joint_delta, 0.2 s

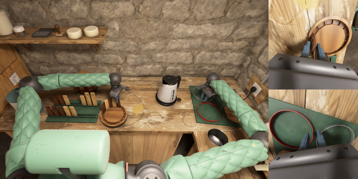R joints 120 82 -123 88 -86 86 -103, 681 -775 982, 0 0 -100, 95 31 0, 26. L joints 99 22 -96 107 97 -84 149, 673 -89 1019, 0 0 -100, -90 43 0, 22. Torso joints 643. Base. Camera -91 -176 1873, 71 -4 -70, -5 -100 0

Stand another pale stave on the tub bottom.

R500500500501500500500500 L514502516497519482487500
